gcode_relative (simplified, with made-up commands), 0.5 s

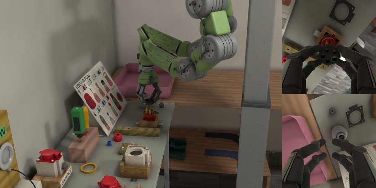R 451 -276 939, 0 0 -100, 17 98 0, 13, tips 19 -15 147, 18 15 146, -18 15 146, -18 -14 147. L 374 -35 910, 0 0 -100, -79 -61 0, 30, tips 19 23 146, 18 -22 146, -18 -22 146, -18 23 146. Base. Camera -68 1493 1582, 28 -89 -37, -96 -28 -4

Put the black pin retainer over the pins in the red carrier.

T1 G91 G1 X0.0 Y0.0 Z0.0 A0.0 B0.0 C0.0 S13.4
T2 G91 G1 X0.5 Y1.6 Z-11.1 A0.1 B-0.3 C-1.3 S15.3
T2 M100 (thumb) -0.3 -1.1 -0.8
T2 M100 (index) 1.0 0.7 0.8
T2 M100 (middle) 1.0 -0.3 -0.2
T2 M100 (ring) 1.0 -0.3 -0.6
